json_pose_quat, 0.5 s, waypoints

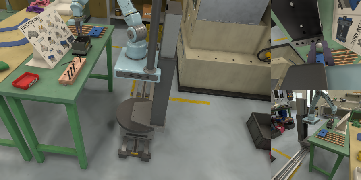R 516 -104 947, 0 0 -100, 100 1 0, 16. Base. Camera -92 1323 1597, 8 -77 -63, -99 -14 4
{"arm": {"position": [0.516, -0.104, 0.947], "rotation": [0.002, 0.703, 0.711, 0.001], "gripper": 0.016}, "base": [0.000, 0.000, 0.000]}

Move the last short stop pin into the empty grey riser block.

{"arm": {"position": [0.517, -0.104, 0.941], "rotation": [0.003, 0.703, 0.711, 0.001], "gripper": 0.000}}
